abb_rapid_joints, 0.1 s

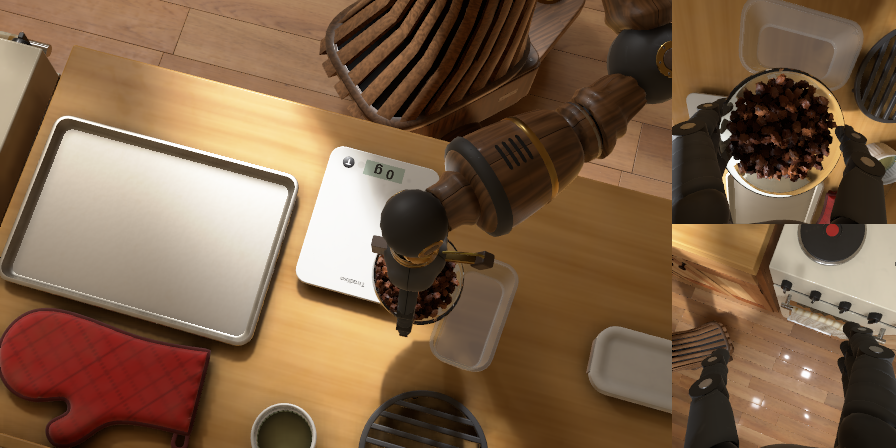R joints 45 13 71 36 -107 25, 694 -253 204, 15 41 -90, 94 -35 0, 126, tips 0 -75 145, 23 74 147, 0 74 147, -23 74 147. L joints 2 64 89 -119 95 47, 436 603 124, -7 4 -100, 67 74 -1, 126, tips 0 72 145, 23 -67 147, 0 -74 146, -23 -60 147. Torso joints 916. Camera 683 844 1424, -14 -26 -96, -87 49 -1
T_ROB_R: MoveAbsJ [44.9,12.9,70.6,36.1,-106.9,25.3], vmax, fine, tool0;
T_ROB_R: g_MoveTo 126.1;
T_ROB_R: Set_thumb [0.0,-75.3,145.1];
T_ROB_R: Set_index [23.0,73.6,146.7];
T_ROB_R: Set_middle [0.0,73.6,146.7];
T_ROB_R: Set_ring [-23.0,73.6,146.7];
T_ROB_L: MoveAbsJ [2.3,63.6,88.7,-119.0,95.3,46.5], vmax, fine, tool0;
T_ROB_L: g_MoveTo 126.1;
T_ROB_L: Set_thumb [0.0,72.4,144.8];
T_ROB_L: Set_index [23.0,-66.6,146.8];
T_ROB_L: Set_middle [0.0,-74.0,145.6];
T_ROB_L: Set_ring [-23.0,-60.0,146.9];
Set_torso [916.4];

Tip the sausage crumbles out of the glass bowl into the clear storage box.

T_ROB_R: MoveAbsJ [44.9,12.8,70.6,36.1,-106.9,25.3], vmax, fine, tool0;
T_ROB_L: MoveAbsJ [-0.4,67.1,86.3,-110.0,90.1,47.8], vmax, fine, tool0;
T_ROB_L: g_MoveTo 114.2;
T_ROB_L: Set_thumb [0.0,41.0,150.9];
T_ROB_L: Set_index [23.0,-46.6,150.8];
T_ROB_L: Set_middle [0.0,-60.8,150.6];
T_ROB_L: Set_ring [-23.0,-39.3,148.8];
